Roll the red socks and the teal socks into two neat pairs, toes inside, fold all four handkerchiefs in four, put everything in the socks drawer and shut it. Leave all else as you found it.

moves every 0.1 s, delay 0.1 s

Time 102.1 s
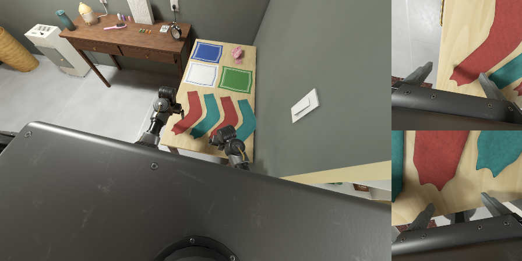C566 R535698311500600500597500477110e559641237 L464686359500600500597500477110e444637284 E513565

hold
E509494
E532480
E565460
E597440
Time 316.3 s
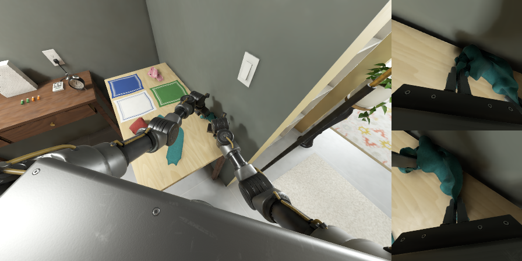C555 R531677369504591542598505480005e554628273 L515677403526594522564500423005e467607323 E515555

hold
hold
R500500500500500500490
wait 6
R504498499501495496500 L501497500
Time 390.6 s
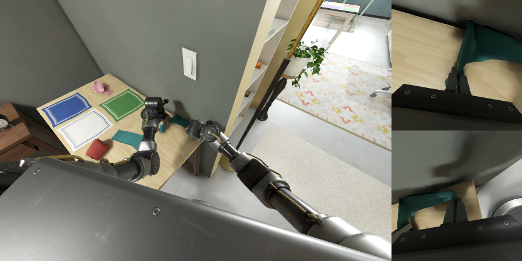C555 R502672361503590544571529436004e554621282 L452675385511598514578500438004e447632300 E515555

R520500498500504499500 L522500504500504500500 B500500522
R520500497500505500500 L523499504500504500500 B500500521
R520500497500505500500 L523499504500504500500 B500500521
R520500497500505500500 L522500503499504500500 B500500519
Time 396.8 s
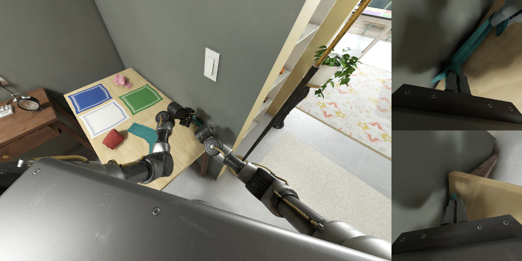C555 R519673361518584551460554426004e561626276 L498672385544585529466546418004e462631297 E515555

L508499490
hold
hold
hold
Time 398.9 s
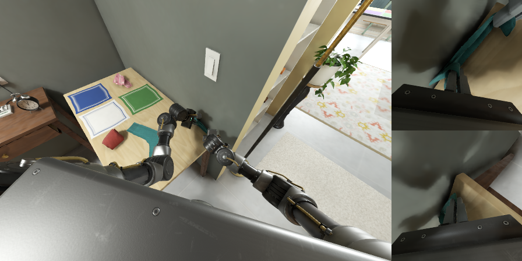C556 R521673359503574567489567426004e577629269 L501672382543585531468546417004e462632293 E515555

L511498487
L514498484
hold
hold
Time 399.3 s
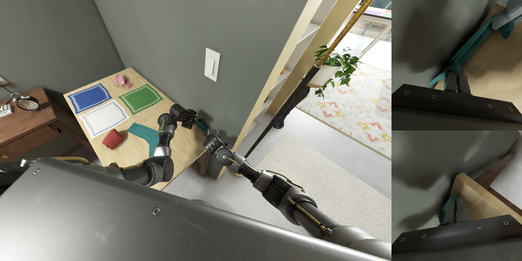C556 R521673359503575567489566426004e577629269 L502672381543585531469546417004e462633292 E515555

hold
hold
L514498484
L516498481
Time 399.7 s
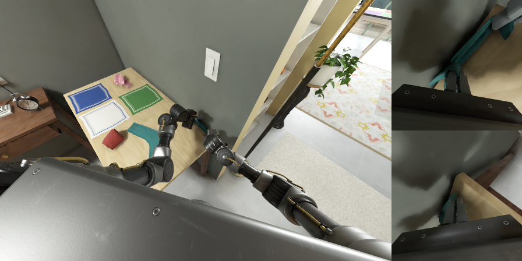C556 R521673359503575567489566426004e577629269 L502672381543585531469546417004e462633291 E515555

hold
L514497483
hold
L514497483
hold
L509497488
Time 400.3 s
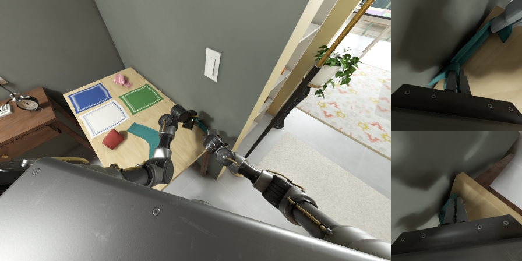C556 R521673358503575567489566426004e577629268 L502672380542585532470546417004e462633290 E515555

L501496497e510493509
L494496505e506490515
L489496511
R501499498500500500500 L489495513501501497500
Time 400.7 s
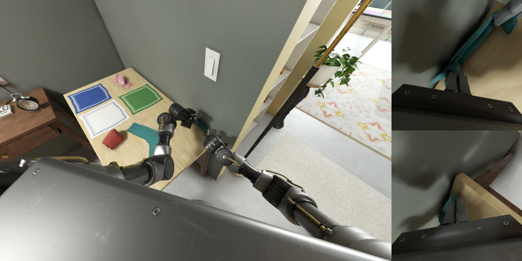C555 R521673359503574567489567426004e577629270 L499672385544585530467546418004e462631297 E515555

L494492510504497492500
R499500499 L498490506506493489500
L500489504506491488500
L500489504506491488500
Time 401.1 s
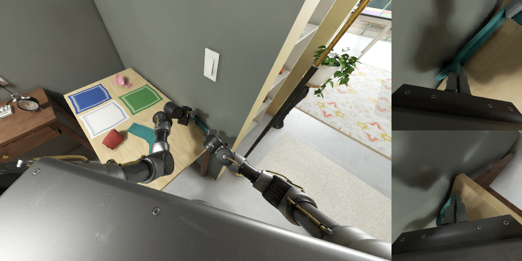C555 R521673360502574567489567426004e576629270 L496669389551577537477554419004e463631296 E515555

R501499498 L500489505507492488500
L501490505507492488500e500507488
L500489505507492488500e494508488
R501500498 L501488504507492487500e492508487
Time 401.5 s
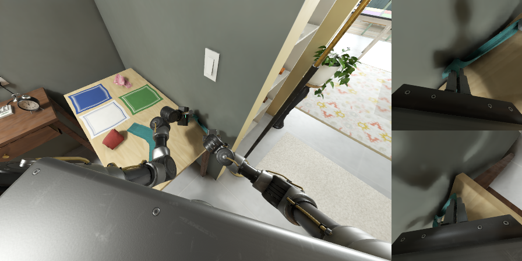C555 R521673359502574567489567426004e576629270 L496665391558564550497563422004e463633291 E515555

L501488504507492487500e493508487
L501491503506494490500e494506489
R501499498 L501494501503497495500e497503494
hold
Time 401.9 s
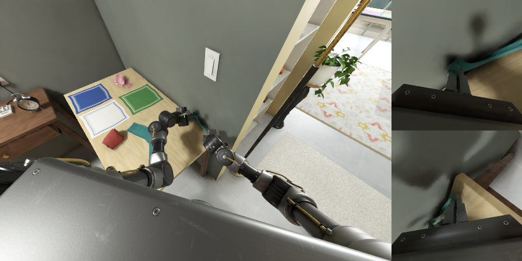C555 R521673359502574567489567426004e577629270 L496662393561551560514568428004e461636287 E515555

L500498499501500499500
hold
hold
L501498498
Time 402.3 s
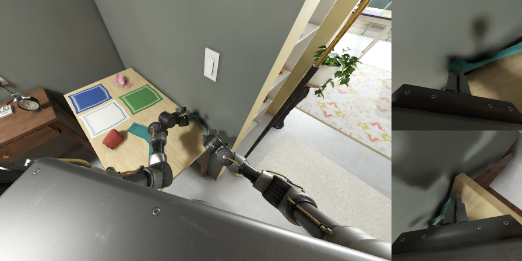C555 R521673359502574567489567426004e577629270 L496661393562550561516568428004e461636287 E515555

hold
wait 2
L502495497
L504493495e499502496
L504494495e498502496
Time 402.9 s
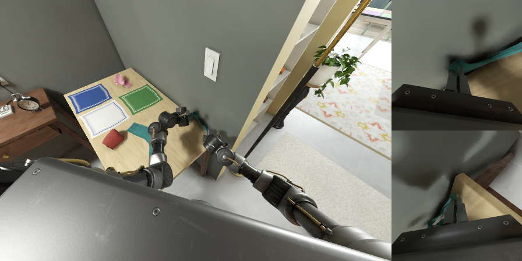C555 R521673359502574567489567426004e577629270 L497660392561550561516568428004e461636286 E515555

Le498501498
hold
hold
hold
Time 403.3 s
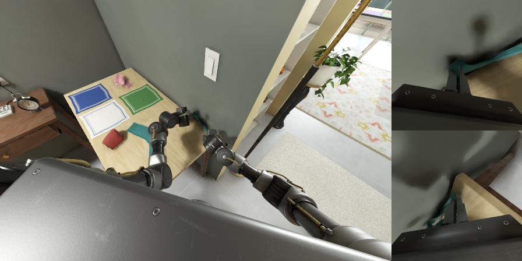C555 R521673359502574567489567426004e577629269 L497660392561551561516568428004e460636286 E515555

L503493496
L505491494
L505491494
hold
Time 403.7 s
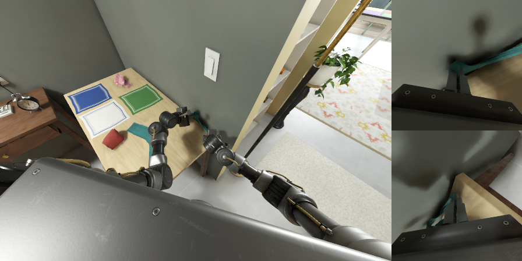C556 R521673359502574567489567426004e577629269 L498659391561551561516567428004e461636285 E515555

hold
hold
hold
L505491494
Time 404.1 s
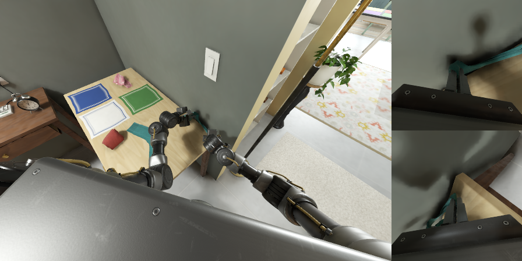C556 R521673359502574567489567426004e577629269 L498659391561551561516567428004e461636285 E515555

L507489493e499502496
L506489493e498502497
L505490494e498501498
hold
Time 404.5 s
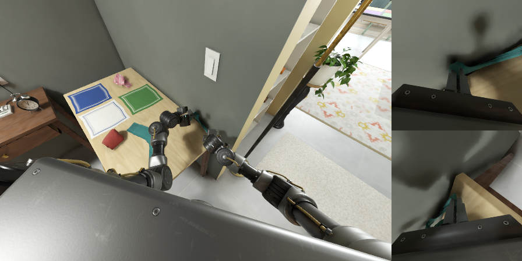C556 R521673359502574567489567426004e577629269 L498658390560552561516567427004e461637284 E515555

hold
hold
hold
L506489492
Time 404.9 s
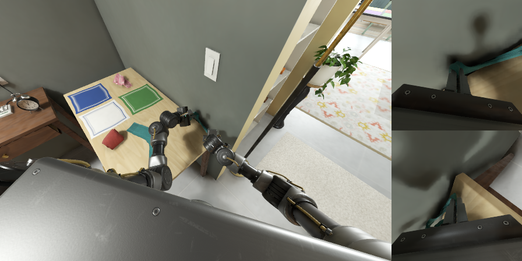C556 R521673359502574567489567426004e577629269 L498659390560552561516567427004e461637284 E515555

L508486490e498502496
Le497502497
hold
hold
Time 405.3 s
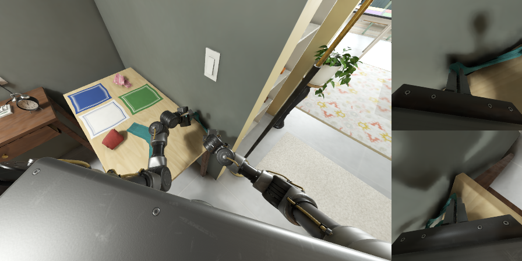C556 R521673359502575567489566426004e577629268 L499658389559553561516566427004e460637282 E515555

hold
L509485491e499501498
L510482489e497501497
L509483489e498501497
Le499500498
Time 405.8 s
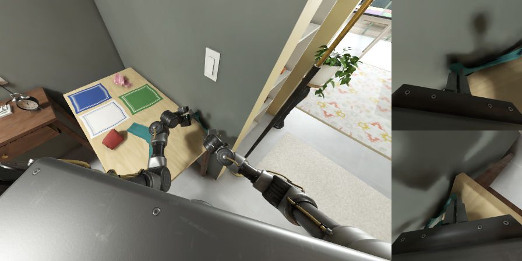C556 R521673358502575567489566426004e577629268 L499657388559553561516566427004e459637282 E515555

hold
hold
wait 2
L510483489
L512481487
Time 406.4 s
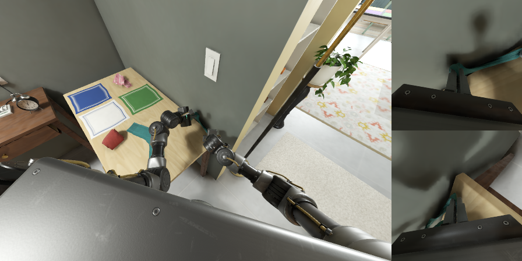C556 R521674358502575567489566426004e577629268 L500657388559553561516566427004e459638281 E515555

L512481488
hold
hold
hold
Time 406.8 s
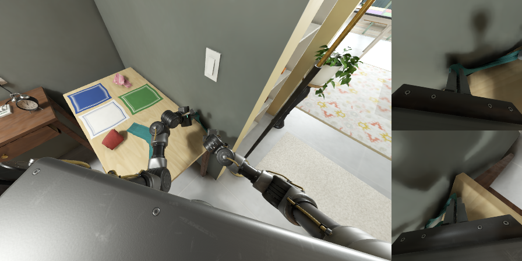C556 R521674358502575566489566426004e577629268 L500657387558554561517565426004e460638280 E515555

L512480487
L514477485e498502497
Le497502497
hold
hold
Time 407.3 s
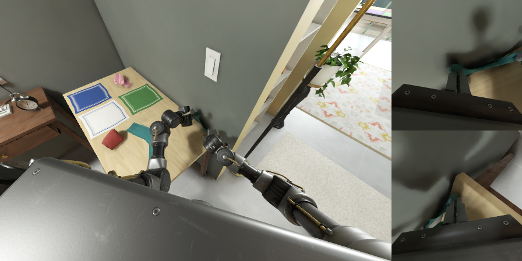C556 R521674358503575566489566426004e577629267 L501656386557554561517565426004e459638280 E515555

hold
L512480487
hold
L510482488
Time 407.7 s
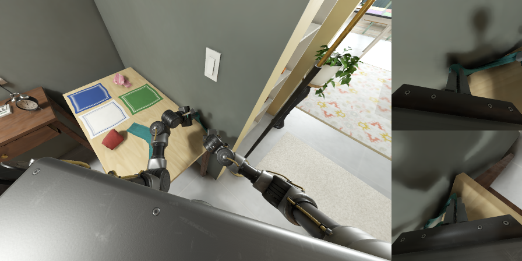C556 R521674358503575566489566426004e577629267 L501656386558555561517565426004e459638280 E515555

L505490494
L500499501
L494506505
R501498496501499499500 L491511507504504499500
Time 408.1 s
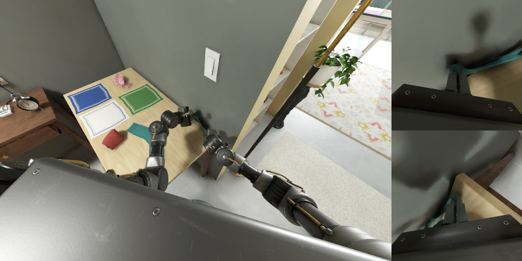C555 R521673359502574567489567426004e577629270 L498659391560551561516567428004e455638285 E515555

R501499499502493497500 L494510505504507503500
R501499501503487494500 L498508501506511508500
R502499501504485493500 L501506498507513510500
R501499500505484493500 L502505496506513510500
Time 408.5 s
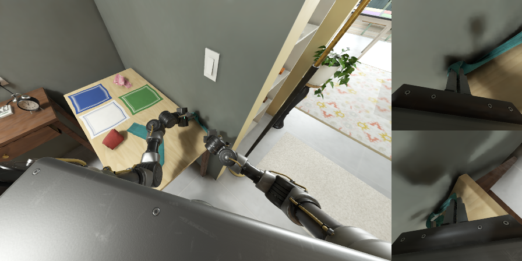C555 R521673360498572569501569428004e579629270 L497663392564552557503572431004e450637289 E515555

R501499499505484493500 L502505497506513510500
R501498500505484492500e519492504 L503506497506514510500
R501498501505484492500 L503506498507514510500
R501499500505483493500 L503505498507514510500
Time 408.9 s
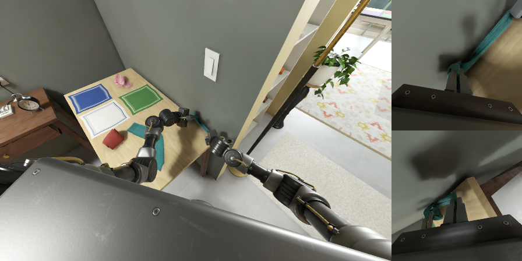C555 R521673361488567573527573438004e588626271 L498666391566557549477577441004e443635295 E515555

R501499499504484493500 L503506497506513510500e494495511
R501499499504485493500 L502505497506512509500
R501499500503491496500 L501502498504507506500
R500499500 L500500499501503502500
